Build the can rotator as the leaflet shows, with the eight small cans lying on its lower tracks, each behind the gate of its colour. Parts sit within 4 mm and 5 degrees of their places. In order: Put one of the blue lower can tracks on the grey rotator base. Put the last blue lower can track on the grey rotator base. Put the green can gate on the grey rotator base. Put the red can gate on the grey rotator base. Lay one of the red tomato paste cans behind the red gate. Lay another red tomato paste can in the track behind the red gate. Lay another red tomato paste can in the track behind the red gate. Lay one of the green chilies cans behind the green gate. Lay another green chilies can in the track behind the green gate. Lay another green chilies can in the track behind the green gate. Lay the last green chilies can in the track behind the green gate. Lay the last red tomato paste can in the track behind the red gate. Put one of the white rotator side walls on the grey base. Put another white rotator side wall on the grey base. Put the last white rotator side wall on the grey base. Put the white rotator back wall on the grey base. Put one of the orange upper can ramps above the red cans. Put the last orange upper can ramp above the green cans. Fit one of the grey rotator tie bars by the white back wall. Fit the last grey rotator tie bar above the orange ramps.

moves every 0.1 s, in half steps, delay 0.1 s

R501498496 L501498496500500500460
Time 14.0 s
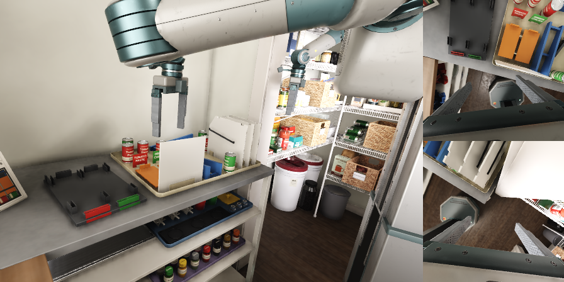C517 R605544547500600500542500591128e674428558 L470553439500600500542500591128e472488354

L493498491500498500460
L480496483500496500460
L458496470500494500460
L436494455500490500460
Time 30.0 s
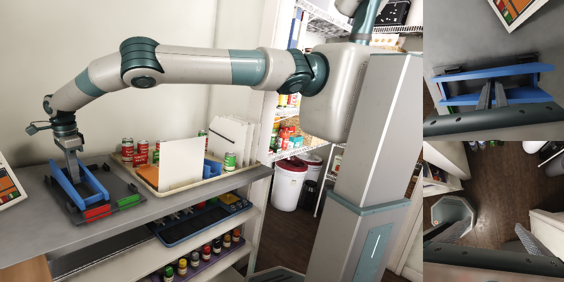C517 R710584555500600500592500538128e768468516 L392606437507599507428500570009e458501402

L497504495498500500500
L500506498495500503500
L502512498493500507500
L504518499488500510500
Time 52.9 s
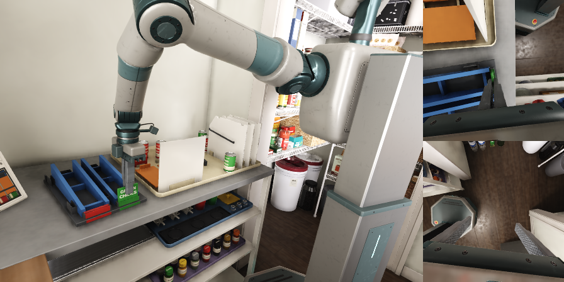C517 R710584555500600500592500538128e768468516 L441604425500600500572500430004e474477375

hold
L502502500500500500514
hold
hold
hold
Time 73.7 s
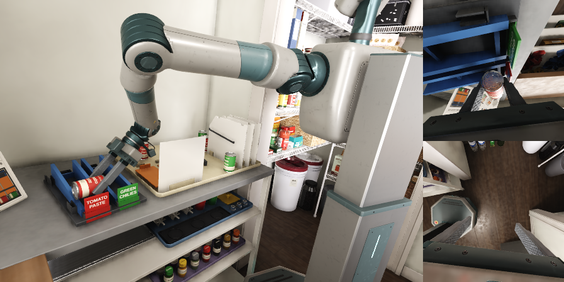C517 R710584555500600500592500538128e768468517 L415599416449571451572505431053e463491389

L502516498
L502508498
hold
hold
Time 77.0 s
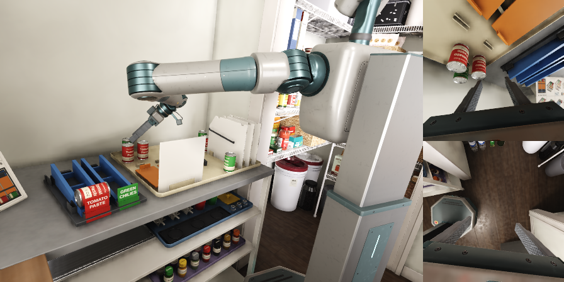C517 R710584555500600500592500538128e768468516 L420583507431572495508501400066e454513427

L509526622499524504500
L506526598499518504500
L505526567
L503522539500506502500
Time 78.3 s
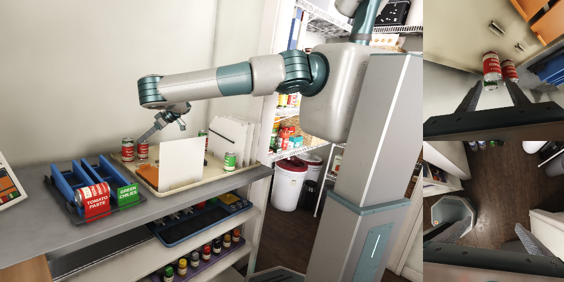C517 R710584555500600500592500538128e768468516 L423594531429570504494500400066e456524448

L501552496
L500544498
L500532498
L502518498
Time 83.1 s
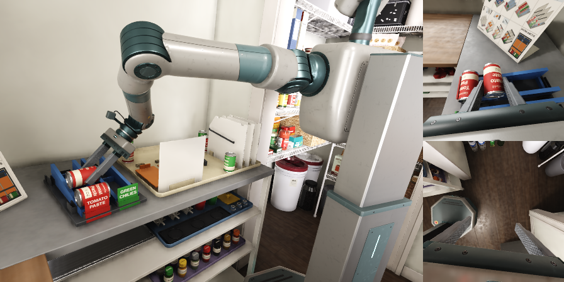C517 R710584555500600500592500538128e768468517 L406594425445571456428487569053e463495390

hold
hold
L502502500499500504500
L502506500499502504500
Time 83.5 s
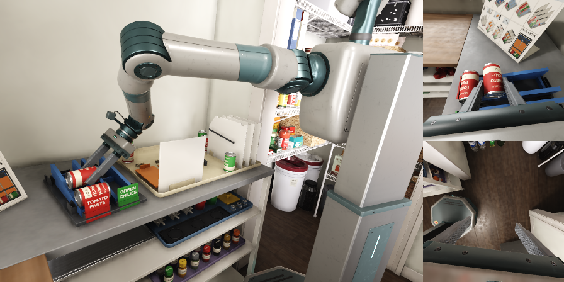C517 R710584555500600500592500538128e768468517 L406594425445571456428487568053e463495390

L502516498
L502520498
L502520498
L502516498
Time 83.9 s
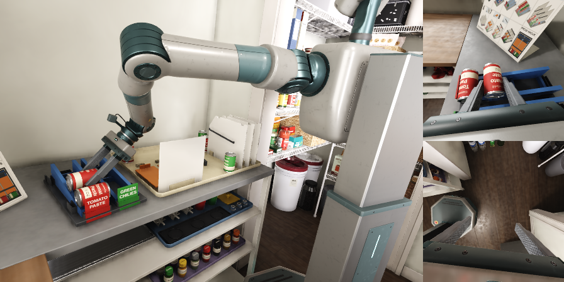C517 R710584555500600500592500538128e768468517 L406598425443570456429486569053e462496392

hold
hold
hold
L500500498500500500510
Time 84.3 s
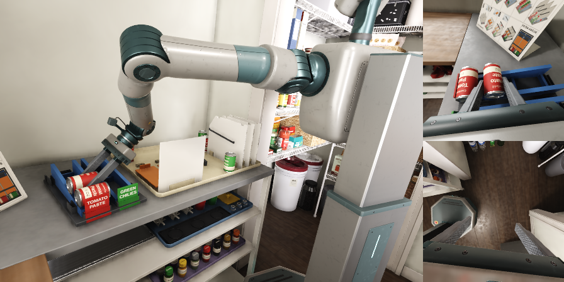C517 R710584555500600500592500538128e768468517 L406599425443570456429486569053e462496392

L500500500500500500508
hold
hold
L502492498
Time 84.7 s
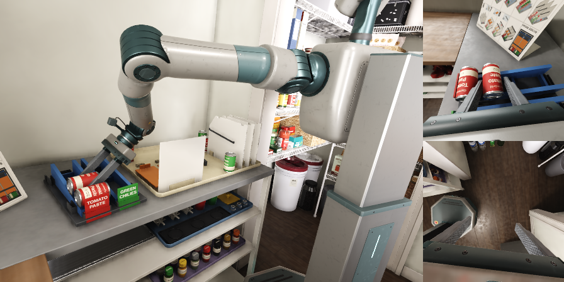C517 R710584555500600500592500538128e768468517 L406599425443570456429486569061e462497392

L502478498
L502460498
L500446498
L502444500
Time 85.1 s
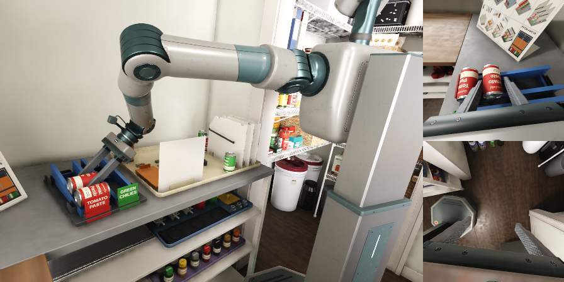C517 R710584555500600500592500538128e768468517 L406597425443570456429486569061e462495391

L503452508
L504462527498502502500
L505466553496504501500
L507466582496506501500
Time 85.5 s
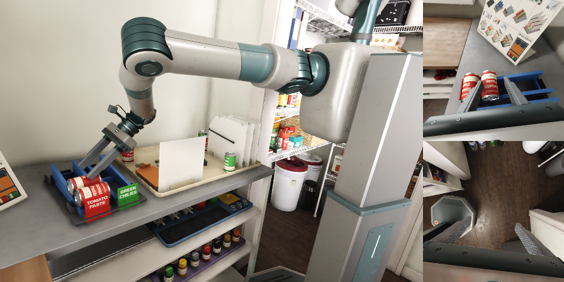C517 R710584555500600500592500538128e768468517 L407588426443570456429486569061e464493388

L509464606494510501500
L511466625494512503505
L512468633492514503500
L509474637492516503500
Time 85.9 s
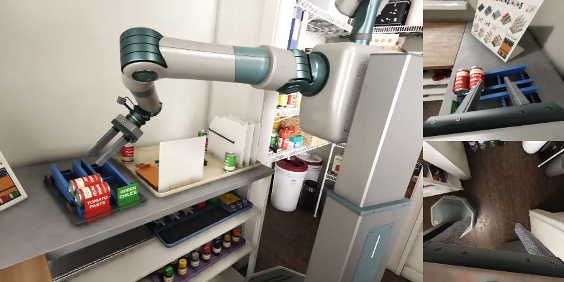C517 R710584555500600500592500538128e768468517 L408583442440568457433488573066e460498397

L507482638490518503500
L505494638489518505500e475546620
L503506638487518504500e480546626
L501514637489518505500e486540629
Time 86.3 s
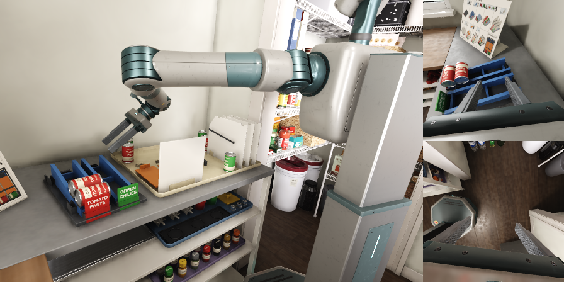C517 R710584555500600500592500538128e768468517 L409580466436565459441491580066e455505414

L499520637489518505500e494544630
L497522637489516505500
L497522637490514503500
L498524631492512503500
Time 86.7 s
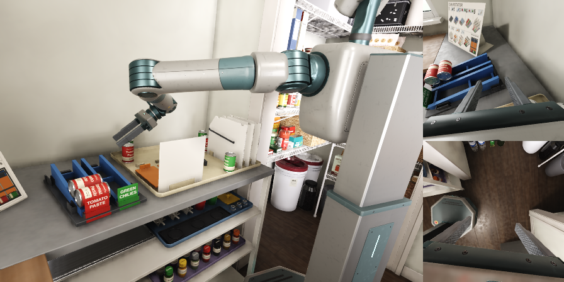C517 R710584555500600500592500538128e768468517 L409583489430560462449496586066e453513436

L497524623494512503500
L498522599
L498520570498506502500
L500514542
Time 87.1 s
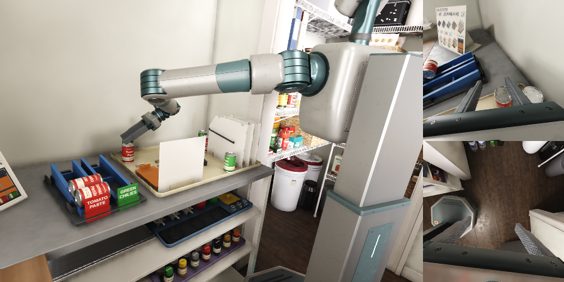C517 R710584555500600500592500538128e768468516 L408588511427558463454499589066e456519456

hold
hold
hold
L500500498
hold
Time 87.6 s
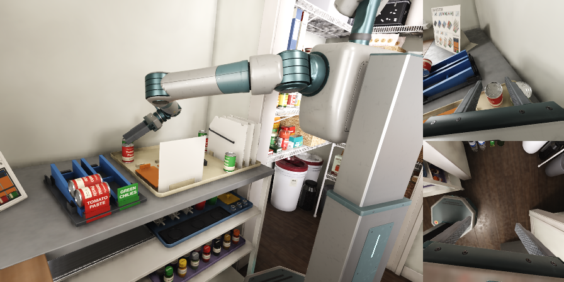C517 R710584555500600500592500538128e768468516 L408590516426557464455499589066e458521461

hold
L500498498
L501504496
L501514494
L501528492
L501542492500502500500
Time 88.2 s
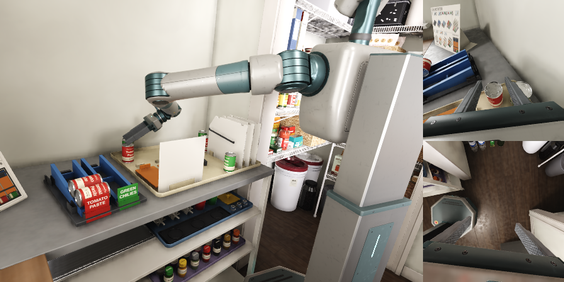C517 R710584555500600500592500538128e768468516 L408591516426557464455499589066e458521461

L501550494
L501552496
L500548498
L500538500
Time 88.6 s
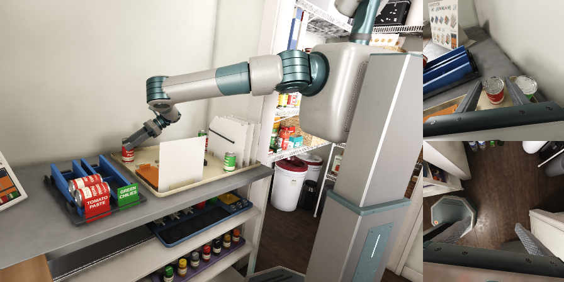C517 R710584555500600500592500538128e768468516 L408598515426557464456500590066e459524462

L500526498
hold
hold
hold
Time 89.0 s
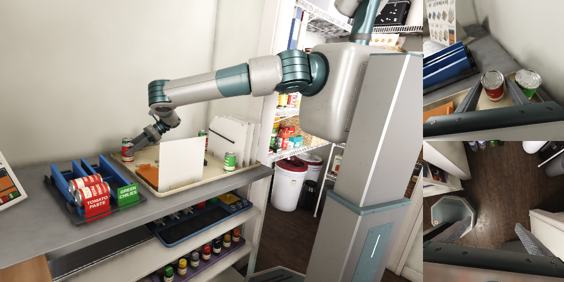C517 R710584555500600500592500538128e768468516 L408604515426557464456500590066e460527463

L500498498500500500460
L500498498500500500460
L500498498500500500460
L500498498500500500490
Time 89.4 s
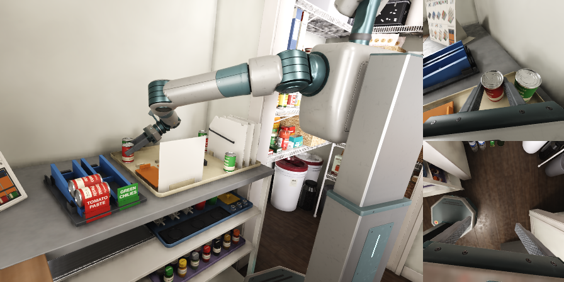C517 R710584555500600500592500538128e768468516 L408604515426557464456500590053e460527463

L500498498500500500490
L500498498500500500490
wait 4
L500484498
L500468498
L500448498506496501500
L501432496512490504500
L497412490529476510500
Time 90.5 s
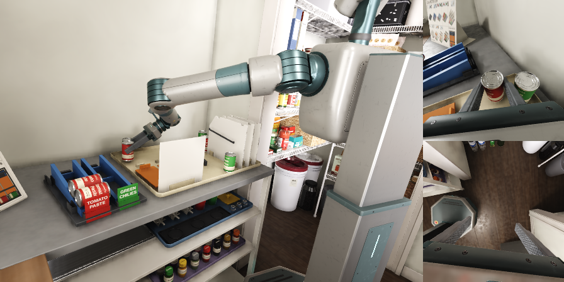C517 R710584555500600500592500538128e768468516 L408599515426558464455498589053e458524461

L491396479544464516500
L481396461557452522500
L474408444563446523500
L468432429565442525500
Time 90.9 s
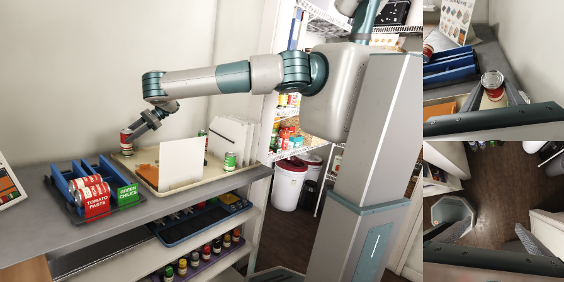C517 R710584555500600500592500538128e768468516 L407585513428560464442477578053e456519455

L467454419563442525500
L470474413563440525500
L474482414563440525500
L482486415563438525500
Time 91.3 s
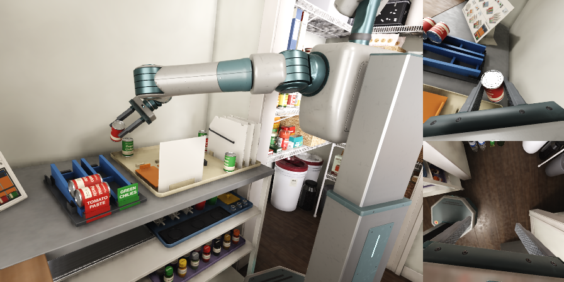C517 R710584555500600500592500538128e768468516 L401576500432564464427444540053e454515441

L488484415561438525500
L498482417561438525500
L503478418561436525500
L509476419559436524500
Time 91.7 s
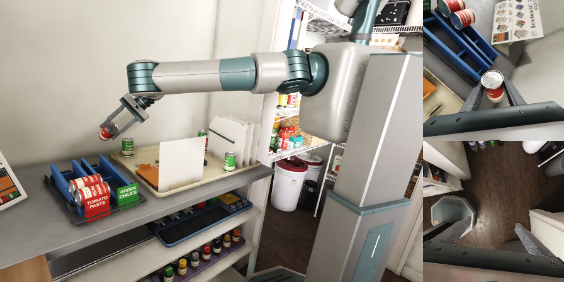C517 R710584555500600500592500538128e768468516 L399573484436568464433428484053e454510424

L511476421559434524500
L513478421557434524500
L513478419557432524500
L512482417555432524500
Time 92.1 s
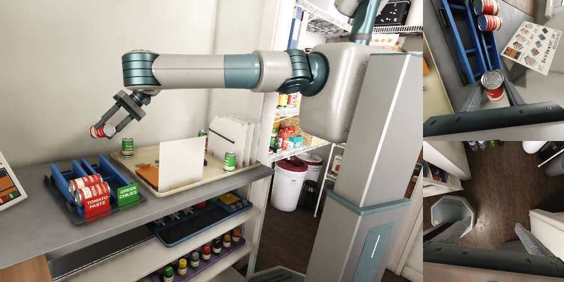C517 R710584555500600500592500538128e768468517 L400570471440572465458434438053e455504411

L508488414555430524500
L502496413555430524500
L498504413553430524500
L492516410553428524500
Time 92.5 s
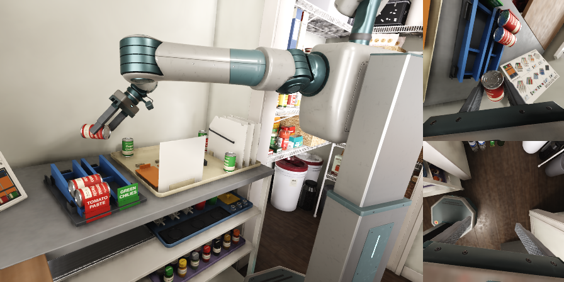C517 R710584555500600500592500538128e768468517 L401568459443575465492453412053e458498402

L490528410551428523500e524466443
L486546413551426523500e521478454
L485564421549428523500
L487582436546432521500
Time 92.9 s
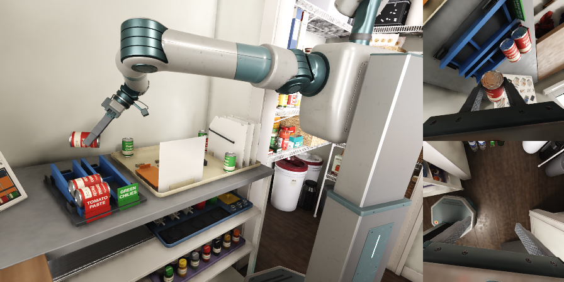C517 R710584555500600500592500538128e768468517 L399574442448578466541487410053e462491391

L491592452540440520500
L496584471528454514500
L500564486519470509500
L503534494
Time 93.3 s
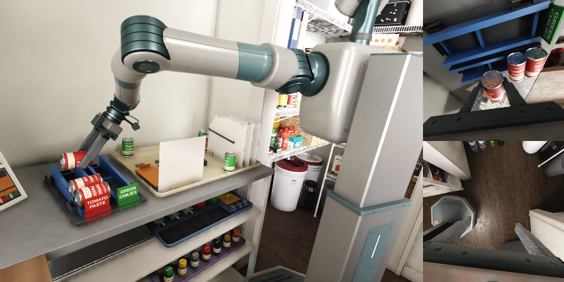C517 R710584555500600500592500538128e768468517 L397588435452581466567509426053e462492391

L504512499504494503500
hold
R502500498
hold
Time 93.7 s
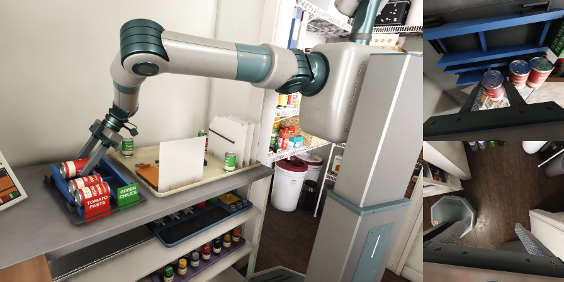C517 R710584555500600500592500538128e768468517 L397593434452581466571513431053e462493392

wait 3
L502496500
hold
hold
L502506500502500500500
L502516498
L502524498
